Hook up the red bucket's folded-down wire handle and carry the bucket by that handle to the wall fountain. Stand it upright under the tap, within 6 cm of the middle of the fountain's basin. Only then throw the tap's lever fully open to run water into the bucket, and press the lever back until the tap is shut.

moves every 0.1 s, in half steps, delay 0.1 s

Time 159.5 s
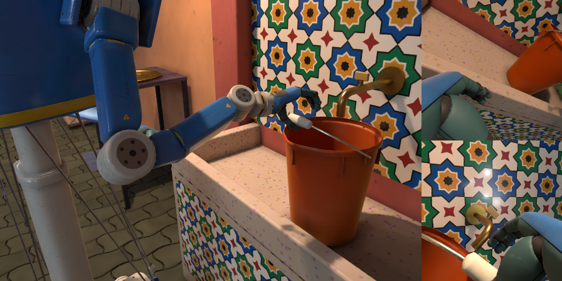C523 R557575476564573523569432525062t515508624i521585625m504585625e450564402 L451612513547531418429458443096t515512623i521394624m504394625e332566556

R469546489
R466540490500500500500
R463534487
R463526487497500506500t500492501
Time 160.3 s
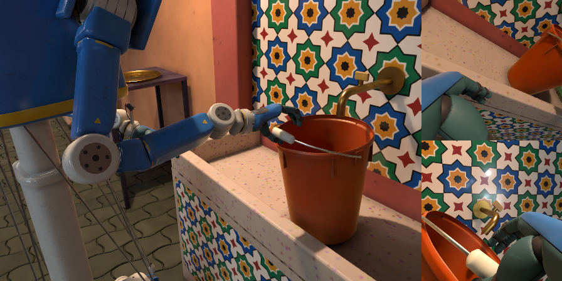C523 R545583472563574523569432526054t516517624i521585625m504586626e433565403 L450612513547531418429458443096t515512623i521394624m504394625e332566556

Rt499483499
Rt500489499
Rt500494499
R500498500t500498500
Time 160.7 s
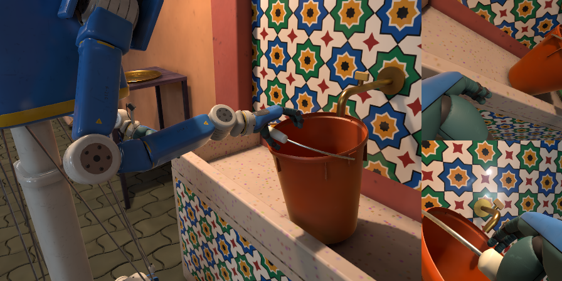C523 R545585472563574523570433526069t515501624i521585625m504586626e433565403 L451612513547531418429457443096t515512623i521394624m504394625e332566556

Rt500499500
Rt500501500
R501496499501502501500t500502500
R504484496504506504500t500503500
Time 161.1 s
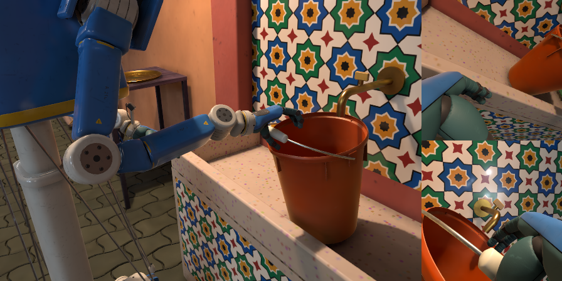C523 R545585472563574523570433526068t515502624i521585625m504586626e433565404 L450612513547531418429458443096t515512623i521394624m504394625e332566556

R510464493509514508500t500503500
R517436488513526515500t500504500
R527414487520536522500e557512510
R537404491523542528500t500503500
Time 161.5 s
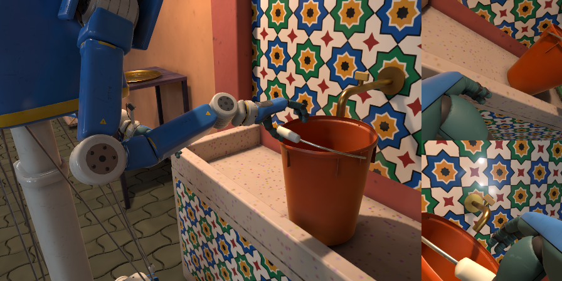C523 R548577470560577520577437513064t515506624i521585625m504586626e435566404 L450612513547531418429458443096t515512623i521394624m504394625e332566556

R547402497525544529500
R554410507525544529500t500501500
R561414514526546530500
R571420524528546529500
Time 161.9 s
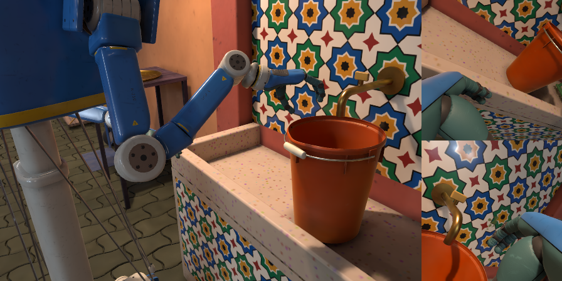C523 R557560470550584518586453480062t515508624i521585625m504586626e454571414 L450612513547531418429458443096t515512623i521394624m504394625e332566556

R580424535528544529500e658482630
R588432547526540525500e648460626
R592440554525536523500e632444620
R594452561523532519500e608438613
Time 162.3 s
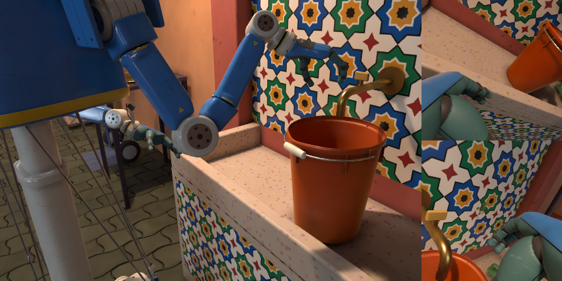C523 R570548476541589521584473453062t515508624i521585625m504586626e482569438 L451612513547531418429457443096t515512623i521394624m504394625e332566556

R594458564523530516500e592430604
R589468566520526514500
R582476562517524511500
R565484551513518510500
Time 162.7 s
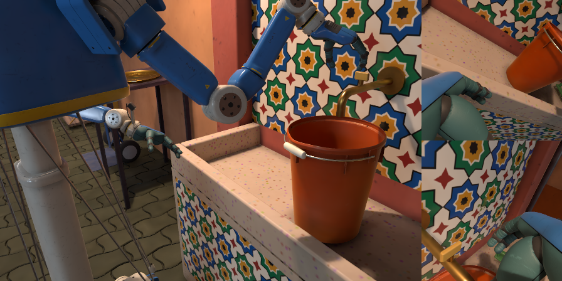C523 R590541490533590528574494433062t515508624i521585625m504586626e500556458 L451612513547531418429457443096t515512623i521394624m504394625e332566556

R543490536509512505500
R520494519
hold
hold
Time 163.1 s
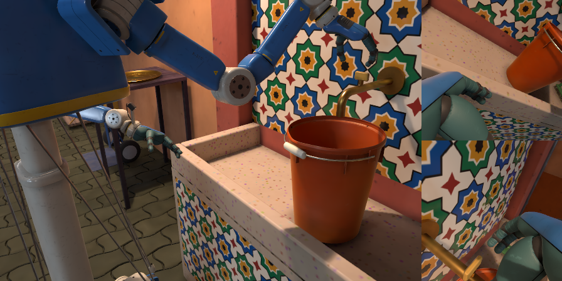C523 R598539496531590530568500427062t515508624i521585625m504586626e507547468 L451612513547531418429457443096t515512623i521394624m504394625e332566556

hold
hold
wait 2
R500498497
hold
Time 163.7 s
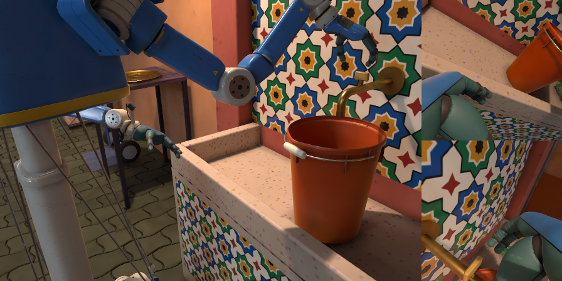C523 R598539497532590530569500427062t515508624i521585625m504586626e507547468 L451612513547531418429457443096t515512623i521394624m504394625e332566556

hold
hold
R504506501500508500500
R510516504500516500500
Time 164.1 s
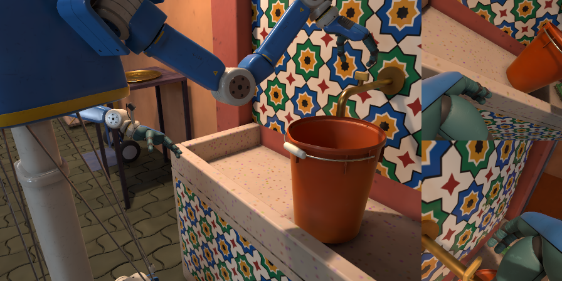C523 R598540496532590530569500427062t515508624i521585625m504586626e507547468 L451612513547531418429457443096t515512623i521394624m504394625e332566556

R516528507500524500500
R519534507500526500500
R516534504500522500500
R511530503500516500500t500505500i500495500m500495500
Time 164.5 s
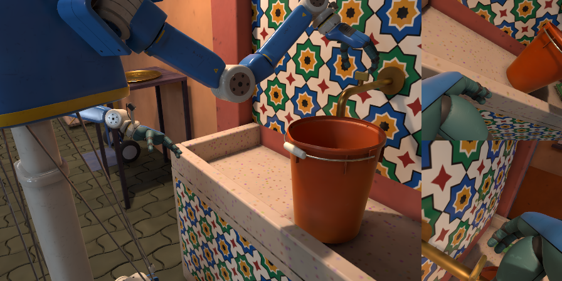C523 R602546497536590525557500418062t515508624i521585625m504586626e507546471 L451612513547531418429457443096t515512623i521394624m504394625e332566556

R506526500500510500500
R503522500500508500500t500505500i500495500m500495500
R500512500t500504500i500495500m500495500
Rt500504500i500495500m500495500
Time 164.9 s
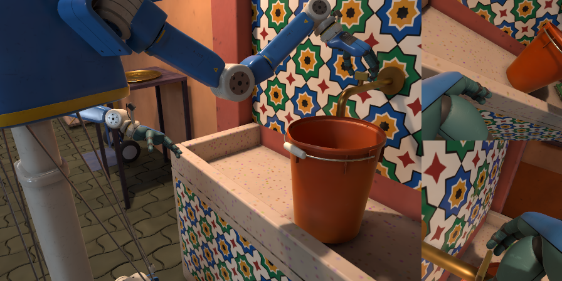C523 R604550497537590523551500414053t515513624i521581625m504581626e507546473 L451612513547531418429457443096t515512623i521394624m504394625e332566556

R497498500t500504500i500495500m500495500
Rt500504500i500495500m500494500
Rt500504500i500495500m500494500
Rt500499500i500501500m500494500
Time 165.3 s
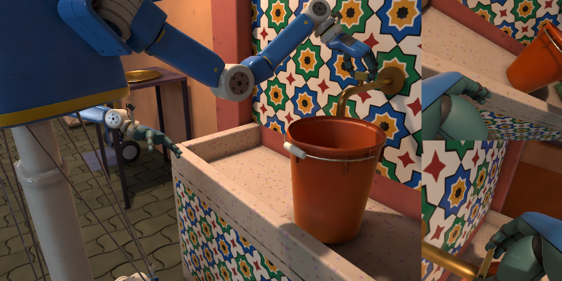C523 R604551497537590522551500414042t515517624i521575625m504574626e506546473 L451612513547531418429457443096t515512623i521394624m504394625e332566556

Rt500513498i500492498m500496498
Rt502527493i499483496m500493497
Rt503538487i499476493m500489495
Rt503532490i499479494m500491497
Rt503534489i499476493m501488496
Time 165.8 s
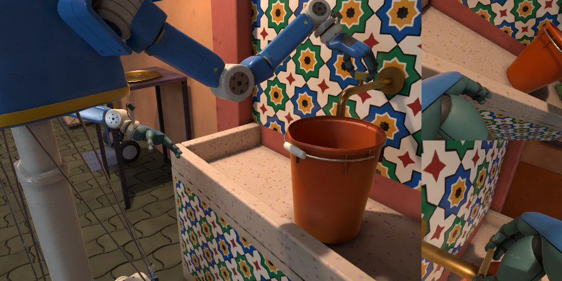C523 R604551498537590522551500414037t515520624i521573625m504572625e506546473 L451612513547531418429457443096t515512623i521394624m504394625e332566556

R497494497
hold
Rt503535488i499475493m501487496
Rt503537488
hold
Rt503537487
R499494499501494499500
R499494499501486499500
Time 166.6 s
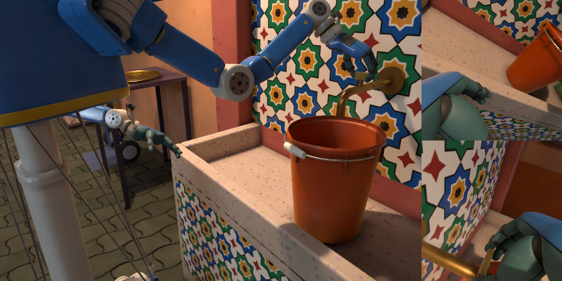C523 R604551497537590522551500414037t515520624i521573625m504571625e506546473 L451612513547531418429457443096t515512623i521394624m504394625e332566556

R500494497500474497500
R500494497499462499500
R501494496501448499500
R501494496501438499500
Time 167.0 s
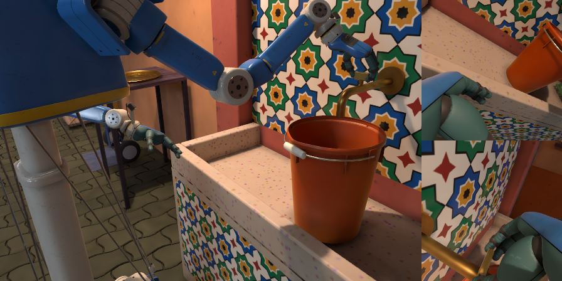C523 R604551497534590527562500422037t515520624i521573625m504571625e506548470 L451612513547531418429457443096t515512623i521394624m504394625e332566556

R501494496501432499500e503512442
R501494496499432499500
R503494497500430500500
R503494497500432500500
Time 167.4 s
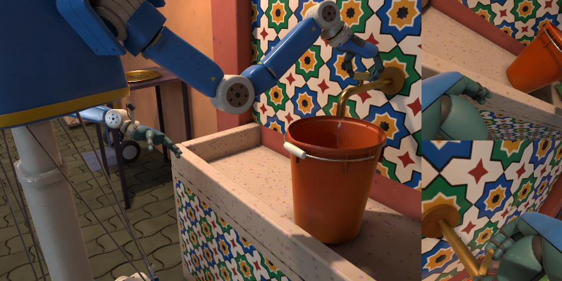C523 R604551497520590539589500454037t515520624i521573625m504571625e506551460 L451612513547531418429457443096t515512623i521394624m504394625e332566556

R503494497500432500500
R503494497501432499500
R501494499501432499500
R503494500500430500500
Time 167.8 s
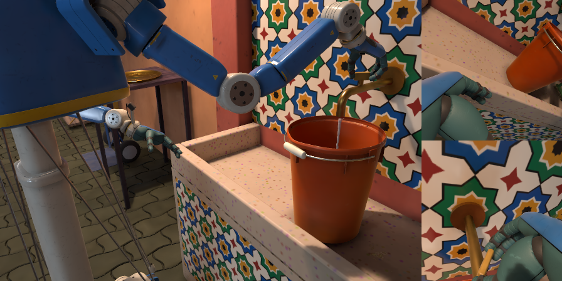C523 R604551497502590543600500496037t516520624i521573625m504571625e509547452 L451612513547531418429457443096t515512623i521394624m504394625e332566556

R503494500500432500500
R501494501500432500500
R501494501500436500500
R501494501500440500500
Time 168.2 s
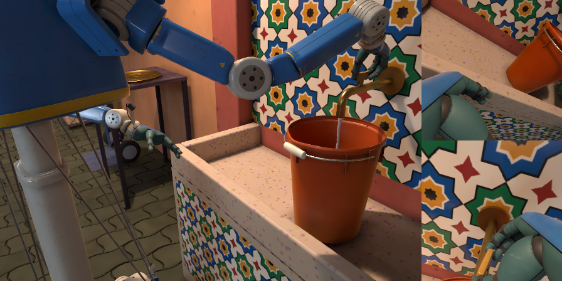C523 R605551497483590540592500540037t516520624i521573625m504571625e516537450 L451612513547531418429457443096t515512623i521394624m504394625e332566556

R499494501500450500500
R497494500500462500500
R494494500499476499500
R496492499t496538487i498481494
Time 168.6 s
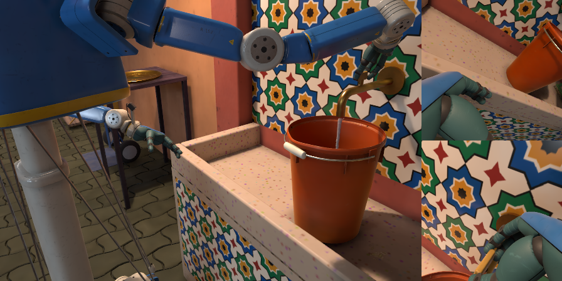C523 R605552497471590533573499568035t521520624i522569625m503570624e523522453 L451612513547531418429457443096t515512623i521394624m504394625e332566556

hold
Rt496537486i499489496m502486496
hold
R498494496501500501500
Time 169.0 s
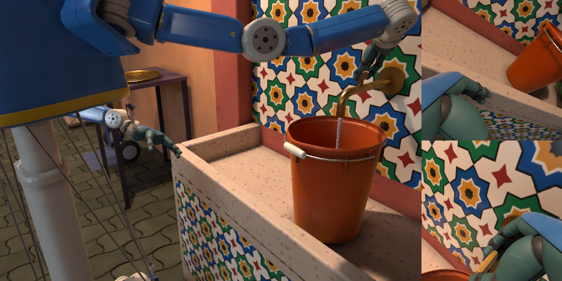C523 R604551498469590530570499572032t520521624i521563623m503572625e524518454 L450612513547531418429457443096t515512623i521394624m504394625e332566556

Rt495536486m501485495
hold
hold
R501494496
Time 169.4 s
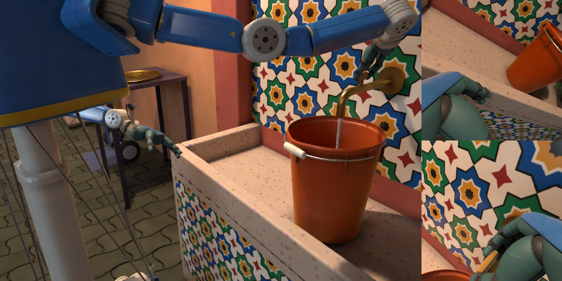C523 R604551498469590531570499572031t519522624i522563623m503573625e524518454 L450612513547531418429457443096t515512623i521394624m504394625e332566556

Rt495535487i499491498m502482495
hold
hold
hold
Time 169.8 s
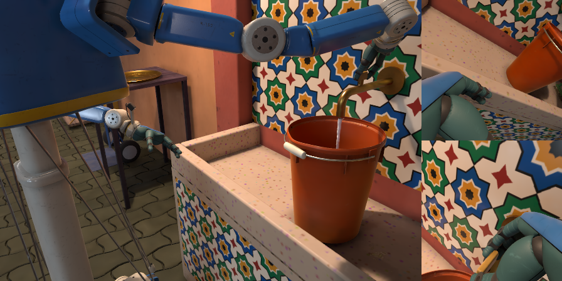C523 R604551498469590531570499572031t518522624i522562623m503573625e524518454 L450612513547531418429458443096t515512623i521394624m504394625e332566556

Rt494535486i499492497
hold
hold
Ri499494498m502482494
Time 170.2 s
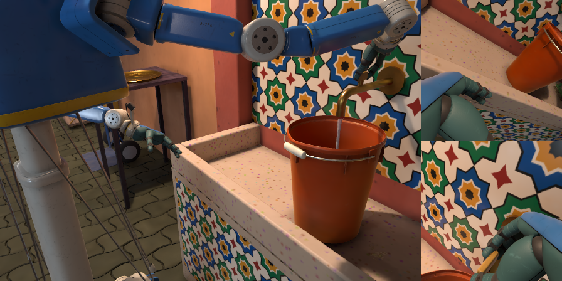C523 R604551498469590531570499572030t518522624i522561623m503573625e524518454 L450612513547531418429458443096t515512623i521394624m504394625e332566556

hold
hold
R504494496499506501500
R504494493499516501500t493535486
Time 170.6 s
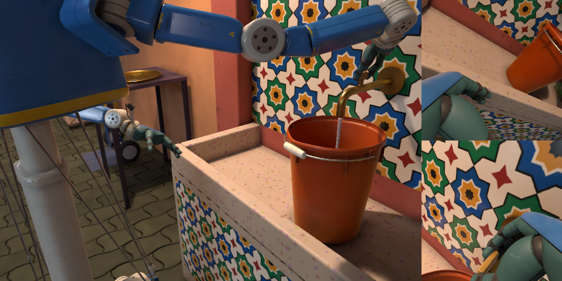C523 R604551498469590531570499572030t518522624i521561623m503574625e524518454 L450612513547531418429458443096t515512623i521394624m504394625e332566556

R504494493499530501500
R504494490499540501500
R505496489499552501500
R504496487500560500500t499535487i499495499m502479493
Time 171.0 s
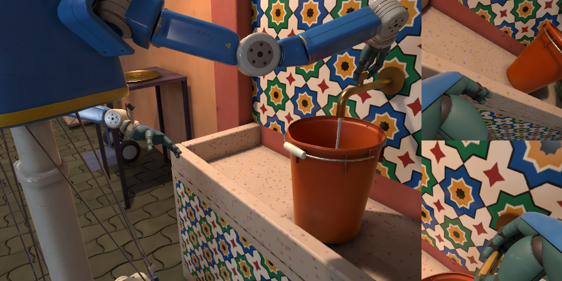C523 R604551498474590535580500560030t512522624i522560623m503575626e520528452 L450612514547531418429458443096t515512623i521394624m504394625e332566556

R505496486500566500500
R505498486500568500500t503534488m502478492
R504498484500568500500
R502498486501568499500t505534488
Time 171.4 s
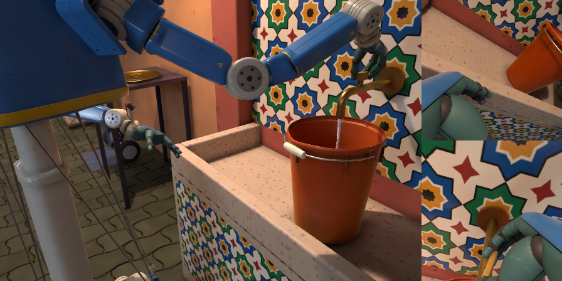C523 R604551499488590542597501525030t509522623i522560623m504576626e514541449 L450612514547531417429457444096t515512623i521394624m504394625e332566556

R501498484501568499500
R501498484501568499500
R500496486501566499500t506534488
R498496484500568500500
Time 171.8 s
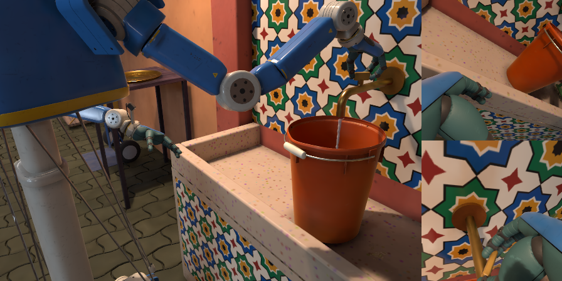C523 R604551499507590543599500484031t510522623i522560623m505576626e509548452 L450612514547531417429457444096t515512623i521394624m504394625e332566556

R497496486500568500500
R497496486501568499500t506534487
R495496487500568497500
R495496487500566497500
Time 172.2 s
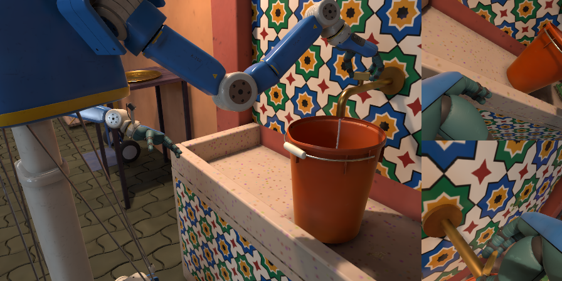C523 R604551499523590536584500445031t511522624i522561623m505576626e507549460 L451612514547531417429457444096t515512623i521394624m504394625e332566556

R495496487500562500500t506535487
R495496487501556499500
R495496487501544499500
R495496487501532499500
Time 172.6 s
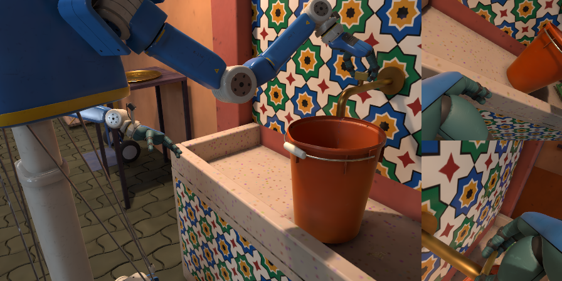C523 R604551499535590524557500418030t513523624i522561623m505576626e508546469 L451612514547531417429457444096t515512623i521394624m504394625e332566556

R494496486t508534487m500477491
hold
Rt511534488
hold
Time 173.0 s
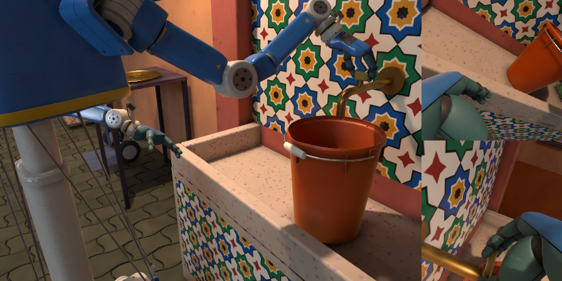C523 R605551499538590520548500412030t509523623i523561623m505577626e508544472 L451612514547531417429457444096t515512623i521394624m504394625e332566556

Rt512534487
R497496494500500500500
hold
Rt513534487i497495498
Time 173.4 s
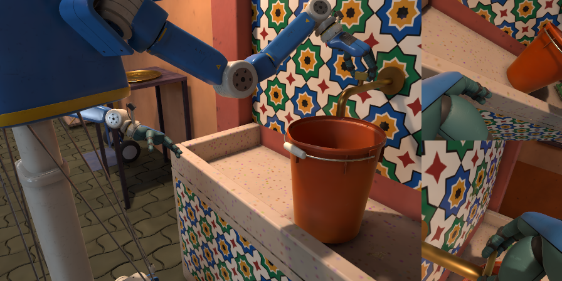C523 R605551499537590521549500413030t510523623i523561623m505577626e508544472 L451612514547531417429457444096t515512623i521394624m504394625e332566556

hold
R499498499500500500500
hold
Rt514534487m500475490
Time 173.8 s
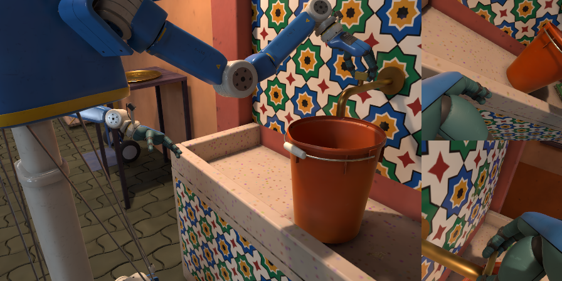C523 R605551499536591521551499414030t511524623i522561623m504577626e508544472 L451612514547531418429457443096t515512623i521394624m504394625e332566556

hold
hold
R499498499500500500500
hold
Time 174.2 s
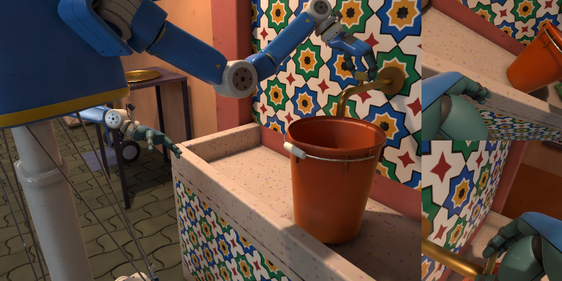C523 R605551499536591521552499414030t513524623i521561623m503577626e508544472 L451612513547531418429457443096t515512623i521394624m504394625e332566556

hold
Ri499495499
Rt507521494i499497499m501485495
Rt501504500i500499500m500497500
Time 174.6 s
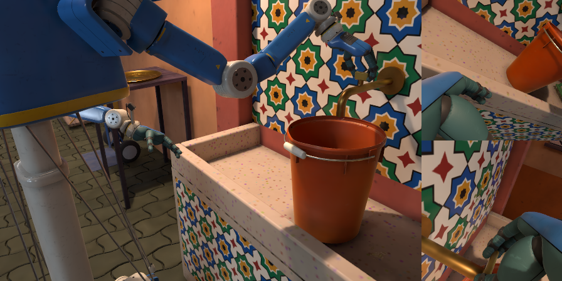C523 R605551499536591521553498415030t514524623i521561623m503577626e508544472 L450612513547531418429457443096t515512623i521394624m504394625e332566556

Rt500498500i500502500m500502500
Rt500497500i500504500m500503500
Rt501492500i500511501m500507500
Rt501479500i500528502m501518499
